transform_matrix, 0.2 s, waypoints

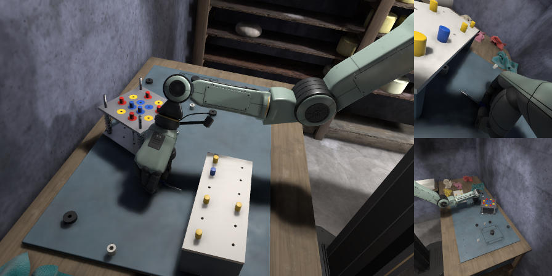R 687 200 891, 0 0 -100, 22 97 0, 1, tips 22 40 129, 24 69 131, 8 53 90, -13 49 79. Base. Camera 547 664 1493, 5 -75 -66, -98 -17 12
matrix: -0.975 0.222 -0.002 0.687 0.222 0.975 -0.002 0.200 0.002 -0.003 -1.000 0.891; gripper: 0.001; thumb: 0.022 0.040 0.129; index: 0.024 0.069 0.131; middle: 0.008 0.053 0.090; ring: -0.013 0.049 0.079
base: 0.000 0.000 0.000

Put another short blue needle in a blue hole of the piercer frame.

thumb: 0.022 0.041 0.128; index: 0.025 0.067 0.130; middle: 0.008 0.053 0.089; ring: -0.014 0.049 0.080
